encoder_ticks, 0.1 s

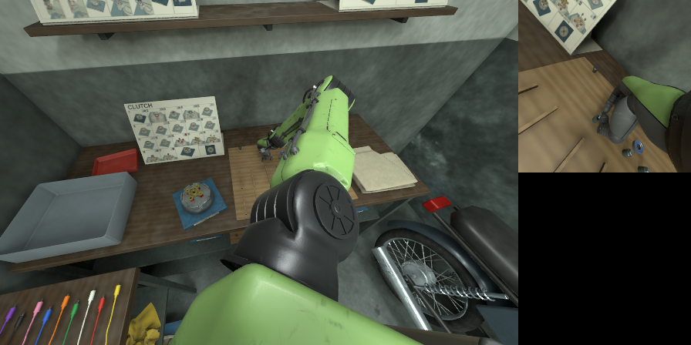R joints -60 90 78 -8 121, 313 -646 46, -1 1 -100, 80 -60 -1, 0, tips 18 35 106, 19 55 108, 7 43 65, -10 42 58. Torso joints 809. Base. Head -66 52. Camera 81 -69 707, 25 -56 -79, -91 -41 0
1370,3073,2935,1951,3429,0,18,35,106,19,55,108,7,43,65,-10,42,58,809,0,0,2048,1297,2641

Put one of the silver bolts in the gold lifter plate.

1369,3073,2934,1951,3430,1,18,39,104,20,49,105,7,44,64,-10,42,57,837,0,0,2048,1297,2641
